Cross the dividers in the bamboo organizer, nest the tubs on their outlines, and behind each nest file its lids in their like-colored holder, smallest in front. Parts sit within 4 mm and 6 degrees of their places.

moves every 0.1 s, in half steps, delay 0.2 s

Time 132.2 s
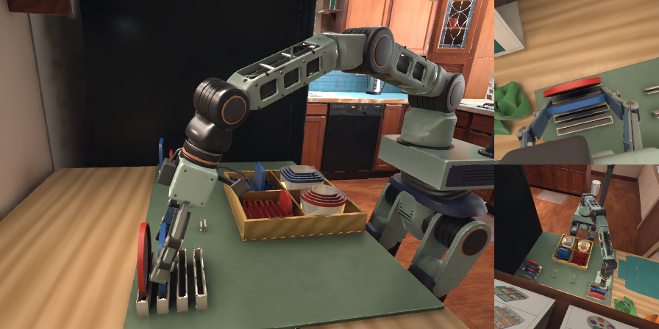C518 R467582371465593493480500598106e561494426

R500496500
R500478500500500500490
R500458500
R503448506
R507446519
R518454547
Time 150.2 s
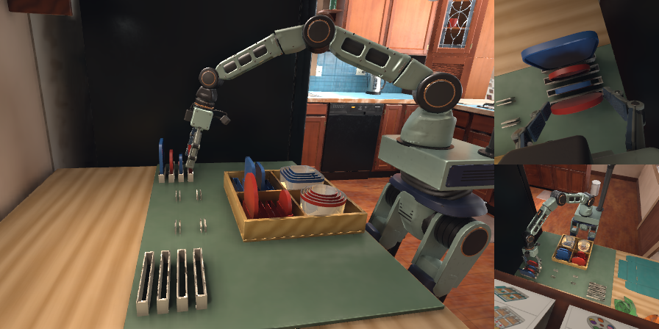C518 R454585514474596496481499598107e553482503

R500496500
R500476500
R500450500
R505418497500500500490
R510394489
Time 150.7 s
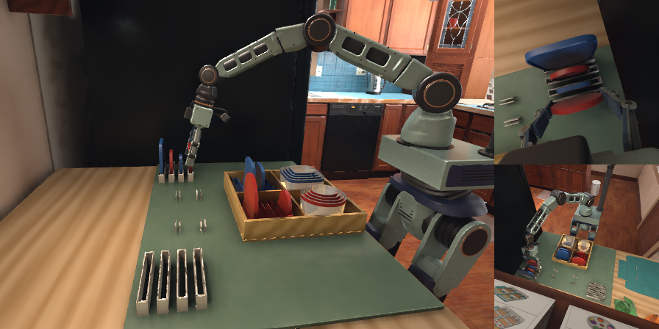C518 R454577514474596496481499598104e554479503

R520386472
R533390454
R550410432
R564434416
R573462405
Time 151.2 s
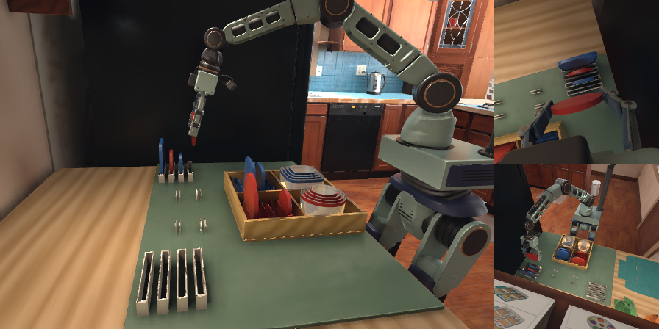C518 R461551504473596496481499598104e565459497

R576482399498498498500
R575494397
R577498395
R579500396
R577500395
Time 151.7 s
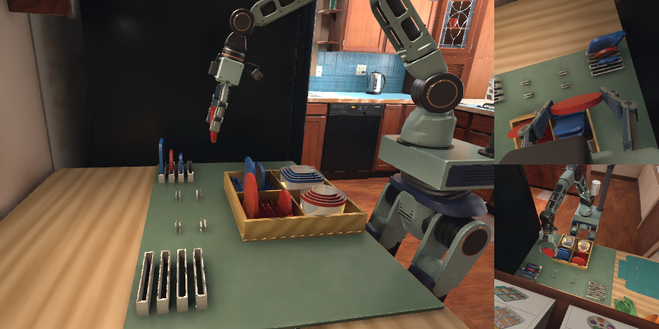C518 R482546477473596495480499598104e581442484

R577500397
R577500397
R574504401
R567514408
R557542423
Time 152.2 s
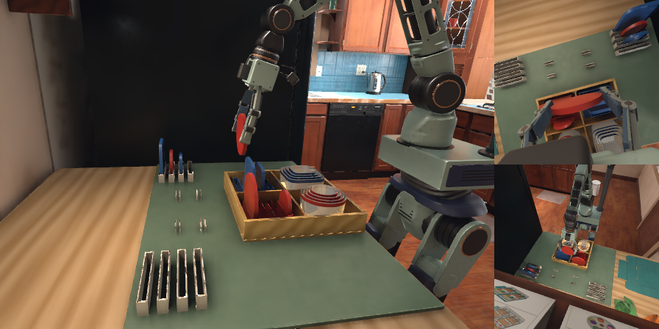C518 R503546448473596495480499598104e594434473

R545570439e483510479
R528594459
R518602474
R510584487
R505556497
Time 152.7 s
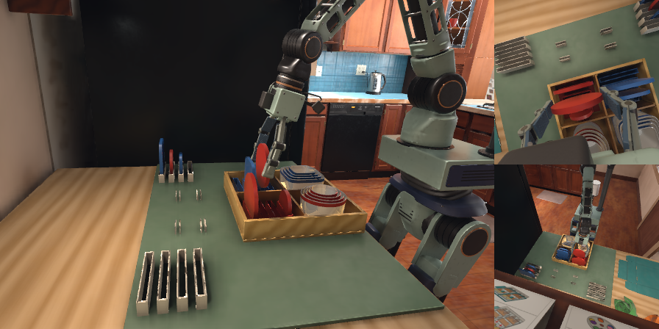C518 R513566433474596495480500598104e589438466

R502526500
R500508500500498500500
hold
hold
R498506500
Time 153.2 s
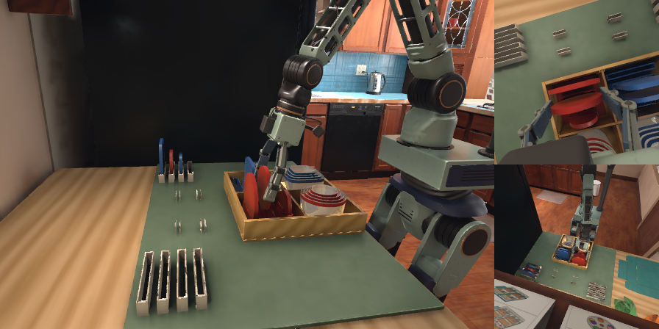C518 R514573433474596495479500598104e585441464

R496514499
R496524499
R498530500
R500530500500502502500
R500526500
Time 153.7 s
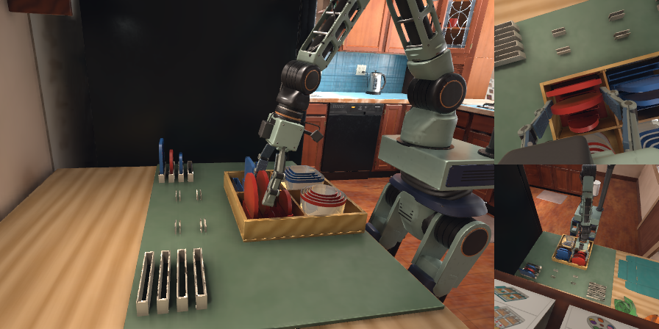C518 R513578433474596495479500598104e582443462

R500516500
hold
hold
hold
R500502500500498500509
hold
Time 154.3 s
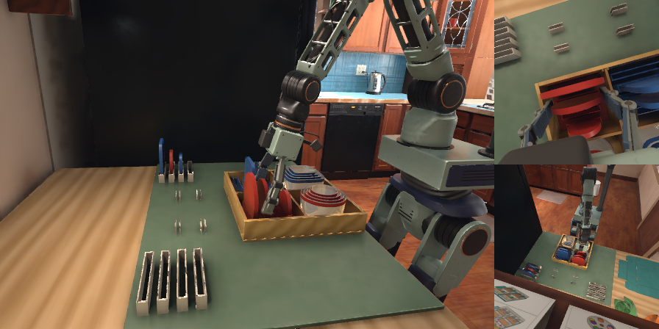C518 R513582433473596495480500598104e580445460

R500504500
R500506500
hold
hold
hold
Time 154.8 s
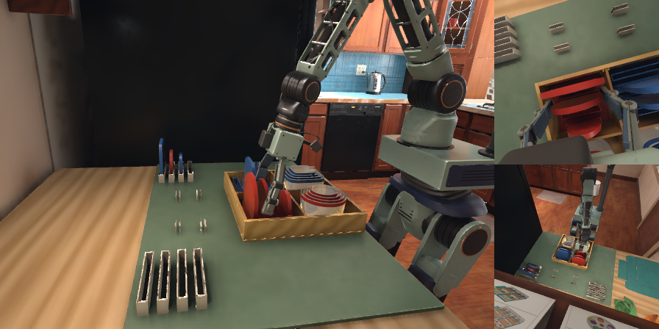C518 R513582433473596494479500598105e580445460

R500502500500500500512
hold
hold
hold
R500488500
R500466500
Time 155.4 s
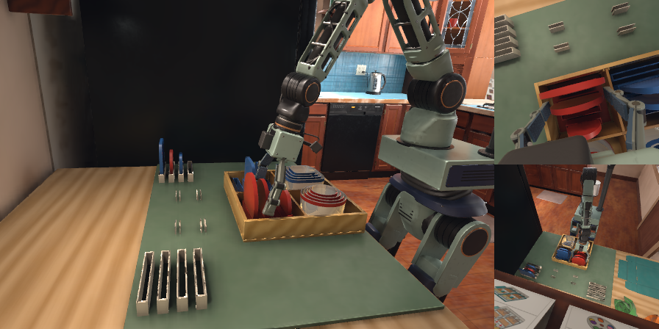C518 R513583433473596494479500598117e580445460

R500436500
R498406502
R490396513
R478404527
R461430549500502498500
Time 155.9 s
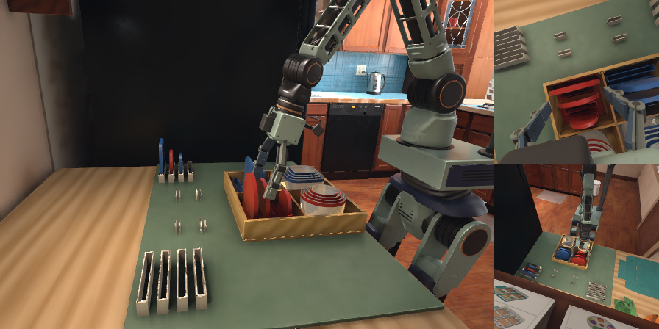C518 R513566433473596494479500598117e590437467

R442456573
R427478589
R422494596
R418500600
R418502600500500500500
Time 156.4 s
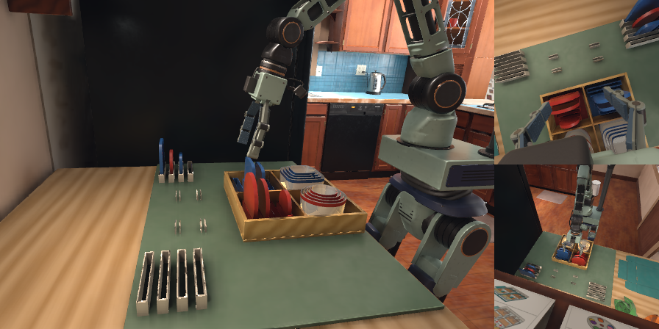C518 R499552451474596495480500598117e587438476

R419502602
R420502600
R420500598
R420500600e449554550
R420504600e447562549
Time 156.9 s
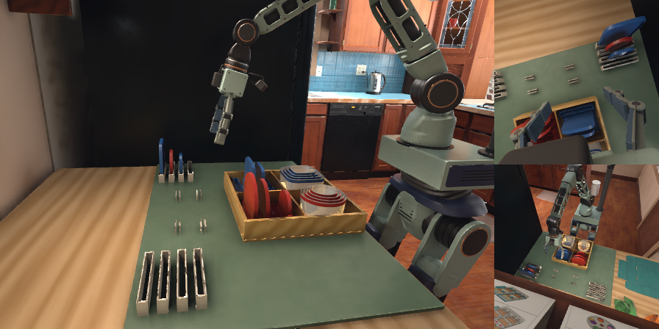C518 R477553478475597494479500598117e573449488

R420508598e444572543
R423520594502502502500e442582539
R430534587
R444548567
R466560540
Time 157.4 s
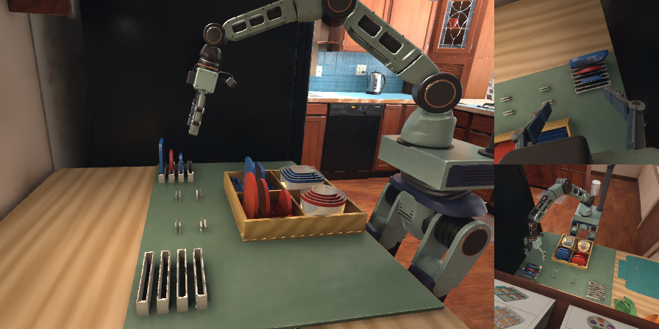C518 R456556505475597495480500598117e557471500

R484562516
R494554503
R498538500
hold
R500502498
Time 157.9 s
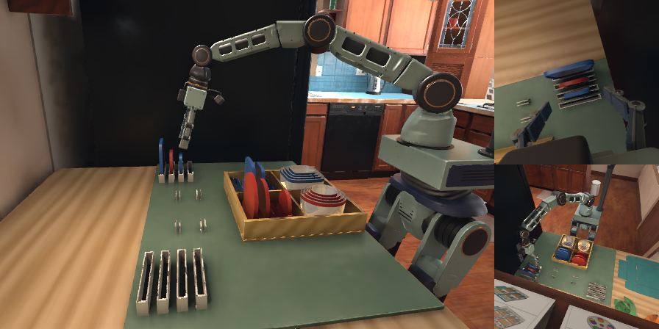C518 R450571513474596495480500598117e552483503

R500498498500500500500
hold
hold
R496514499500500500470
R494530499
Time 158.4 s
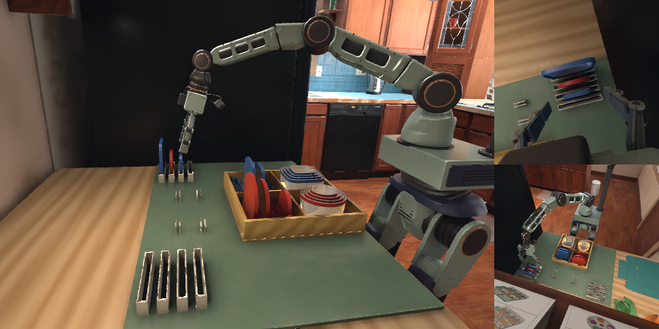C518 R450572513474596495480500598117e552483503

R492544499
R492546499
R492542499
R494532499
R498518500
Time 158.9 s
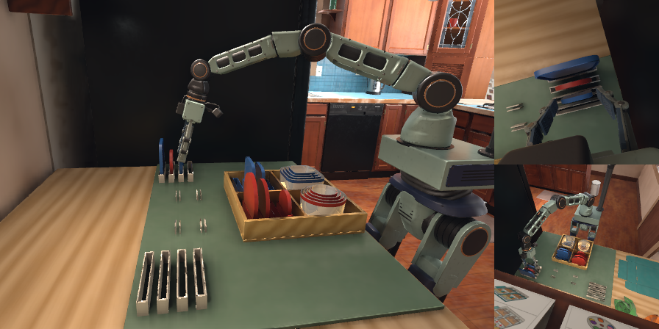C518 R448582513474597495480500598087e549490503

hold
hold
R500500502500500500480
hold
R500500500
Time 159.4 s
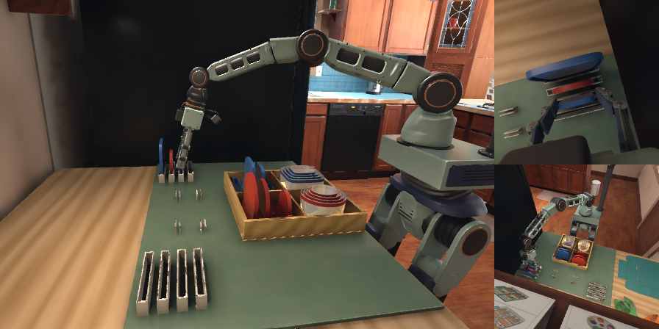C518 R447585513474596495480500598082e549492503

hold
R500496500
R500476500
R502450498
R506416497500500500490
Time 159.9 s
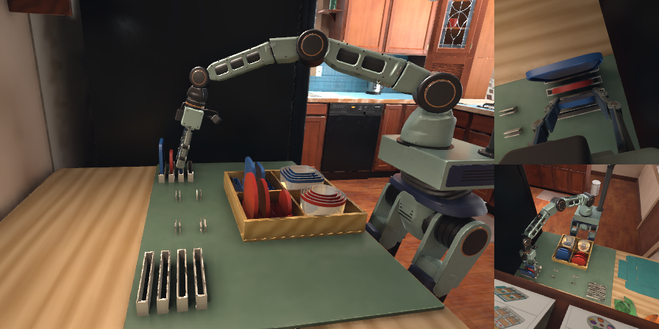C518 R447583513474597495480500598074e549491502

R519394491
R543392480
R567406467
R589432454
R607456444
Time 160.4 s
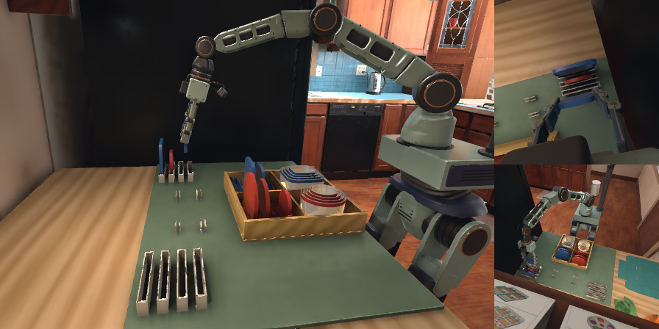C518 R458555507473596496480499598074e559468500

R615478439
R617490439
R617500439
R617502439
R617502439
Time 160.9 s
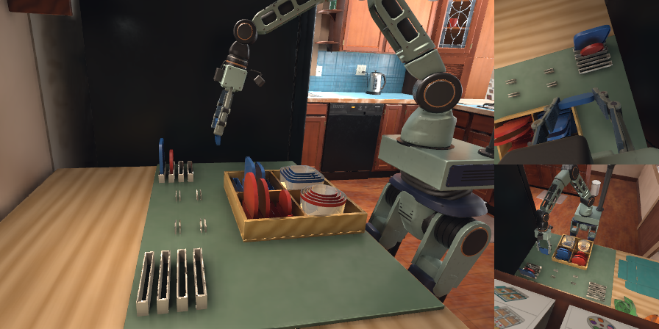C518 R486551493473596496480499598074e583442493

R615504441
R602522447
R585546455
R559574470498498498500
R539592479
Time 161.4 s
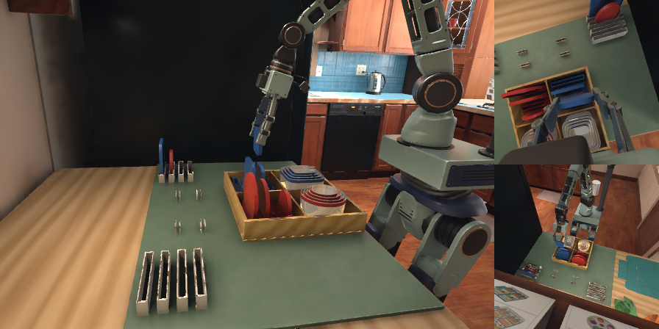C518 R517557477473596495480499598074e601432484

R520582489
R507558495
R502528500
R502508500
hold
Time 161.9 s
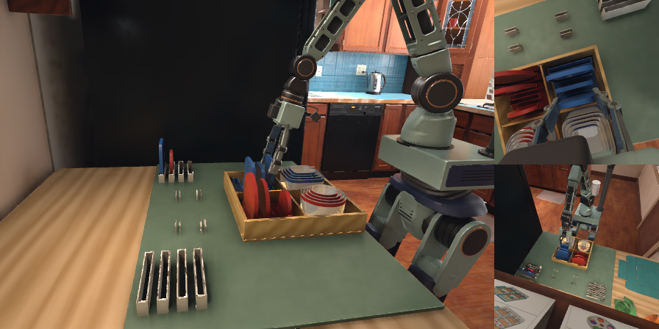C518 R520573475474596494480500598074e592436485

hold
R498506500
R498514500
R498524500
R500530500
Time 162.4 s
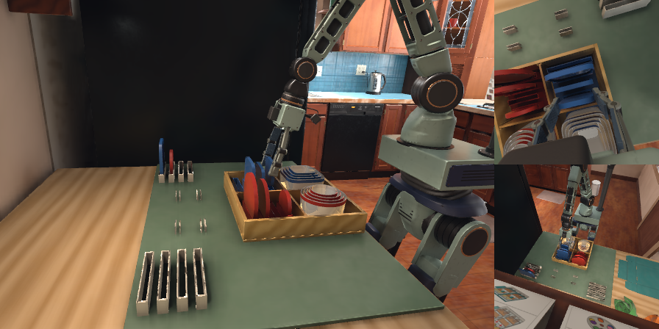C518 R520575475474596495480500598074e591436485

R500530500
R500526500
R500516500
hold
hold
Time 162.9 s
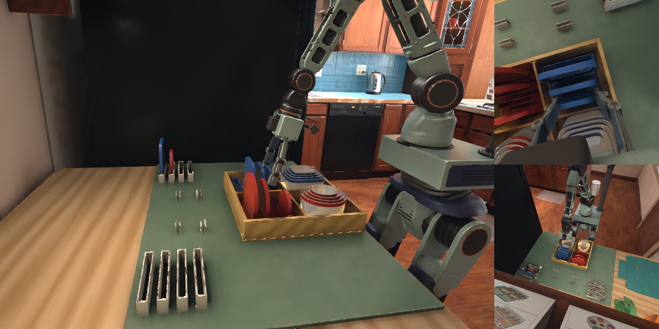C518 R520582475474596495480500598074e585440484

hold
R500500500500500500527
hold
hold
hold
hold
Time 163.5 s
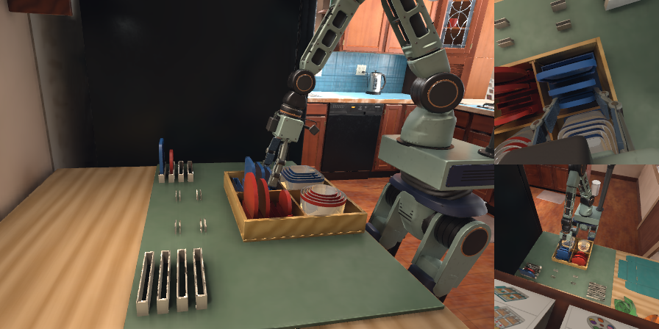C518 R520582475474596495480500598093e585440484

hold
R500496500
R500480500
R498458500
R491430505
